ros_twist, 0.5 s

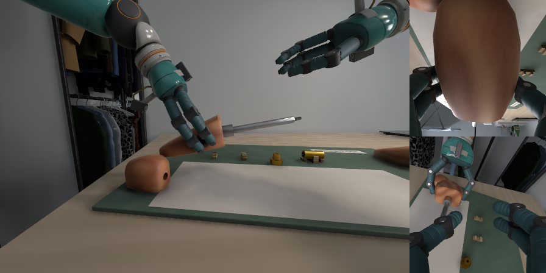R 505 -168 226, 24 88 -42, 91 -5 41, 38, tips 0 -28 146, 12 27 146, -12 27 146. L 475 0 93, -3 -56 -83, 100 -7 1, 74, tips 0 47 145, 12 -45 146, -12 -43 146. Base. Head 0 10. Camera 183 0 144, 98 0 -18, 0 -100 0

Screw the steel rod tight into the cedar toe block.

right_twist: {linear: {x: 0.037, y: -0.100, z: -0.037}, angular: {x: -0.82, y: -1.09, z: 0.84}}
right_gripper: {position: 0.039}
right_thumb: {thumb_x: 0.000, thumb_y: 0.000, thumb_z: 0.000}
right_index: {index_x: 0.000, index_y: 0.000, index_z: 0.000}
right_middle: {middle_x: 0.000, middle_y: 0.000, middle_z: 0.000}
left_twist: {linear: {x: -0.023, y: -0.070, z: -0.061}, angular: {x: 0.26, y: -0.02, z: -0.05}}
left_gripper: {position: 0.060}
left_thumb: {thumb_x: 0.000, thumb_y: 0.000, thumb_z: 0.000}
left_index: {index_x: 0.000, index_y: 0.000, index_z: 0.000}
left_middle: {middle_x: 0.000, middle_y: 0.000, middle_z: 0.000}
cmd_vel: {linear: {x: 0.000, y: 0.000}, angular: {z: 0.000}}
head: {pan: 0.00, tilt: 0.00}
